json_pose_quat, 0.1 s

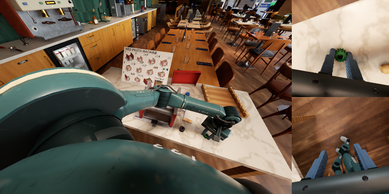R 256 -425 253, -3 0 -100, -82 -57 3, 59. L 494 0 13, -1 1 -100, 2 100 1, 23. Base. Head 48 46. Camera 83 60 568, 46 52 -72, 75 -66 0
{"right": {"position": [0.256, -0.425, 0.253], "rotation": [0.009, 0.887, -0.462, -0.012], "gripper": 0.059}, "left": {"position": [0.494, 0.000, 0.013], "rotation": [0.006, -0.012, -1.000, -0.005], "gripper": 0.023}, "base": [0.000, 0.000, 0.000], "head": [0.844, 0.805]}

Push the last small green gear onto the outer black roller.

{"left": {"position": [0.494, 0.000, 0.019], "rotation": [0.005, -0.011, -1.000, -0.005], "gripper": 0.000}, "head": [0.842, 0.805]}
